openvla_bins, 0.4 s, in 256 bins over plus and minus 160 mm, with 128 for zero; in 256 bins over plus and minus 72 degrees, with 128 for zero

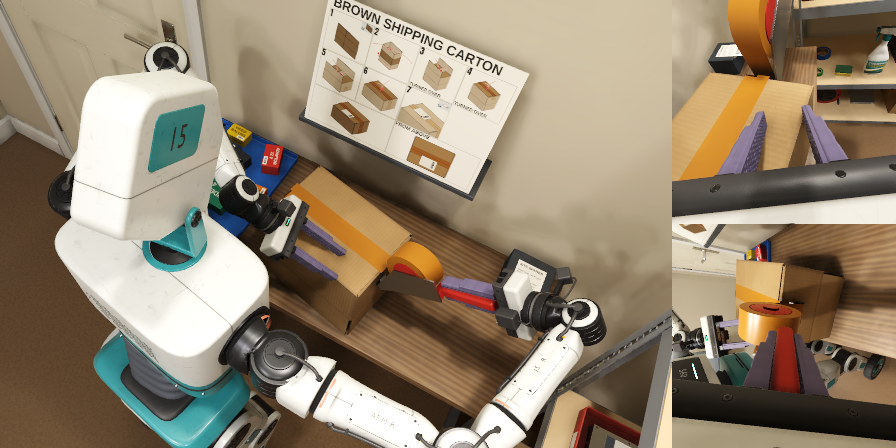R 228 127 1093, -69 -13 71, 37 78 50, 22. L -2 84 1185, 71 54 45, -29 81 -51, 50. Base. Camera 1293, 9 -53 -84

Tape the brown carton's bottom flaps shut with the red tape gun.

110 107 125 113 142 117 0 128 128 128 128 128 128 100 128 128 128
